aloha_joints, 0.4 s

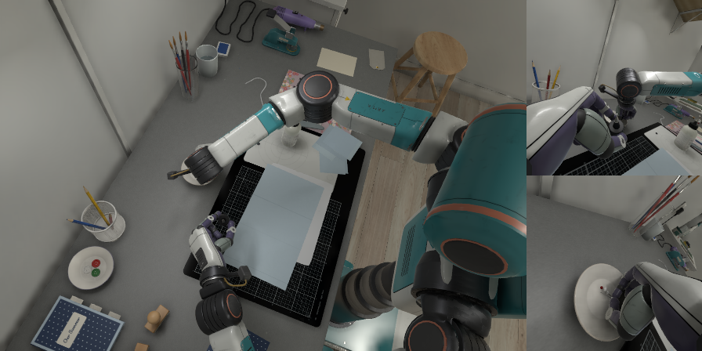R joints 86 16 -101 70 59 -94 119, 617 -113 4, -13 3 -99, 45 -89 -8, 0, tips 18 40 103, 20 52 102, 6 33 78, -8 30 71, -17 31 61. L joints 33 53 -40 116 90 -28 29, 494 59 145, -11 -87 -48, -95 23 -20, 7, tips 16 -27 122, 16 -65 123, 7 -33 75, -8 -29 68, -17 -31 61. Torso joints 319. Camera 394 305 945, 6 -44 -89, -93 -34 11
[0.580, 0.925, -0.693, 2.019, 1.576, -0.486, 0.498, 0.08, 0.016, -0.027, 0.122, 0.016, -0.065, 0.123, 0.007, -0.033, 0.075, -0.008, -0.029, 0.068, -0.017, -0.031, 0.061, 1.496, 0.286, -1.762, 1.223, 1.036, -1.643, 2.075, 0.00, 0.018, 0.040, 0.103, 0.020, 0.052, 0.102, 0.006, 0.033, 0.078, -0.008, 0.030, 0.071, -0.017, 0.031, 0.061, 0.319]

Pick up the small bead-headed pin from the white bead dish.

[0.581, 0.925, -0.693, 2.020, 1.576, -0.486, 0.499, 0.00, 0.017, -0.032, 0.121, 0.016, -0.059, 0.122, 0.007, -0.033, 0.075, -0.008, -0.029, 0.066, -0.016, -0.031, 0.062, 1.498, 0.289, -1.759, 1.229, 1.039, -1.647, 2.076, 0.00, 0.018, 0.043, 0.102, 0.021, 0.050, 0.101, 0.006, 0.032, 0.075, -0.008, 0.028, 0.066, -0.016, 0.031, 0.060, 0.319]
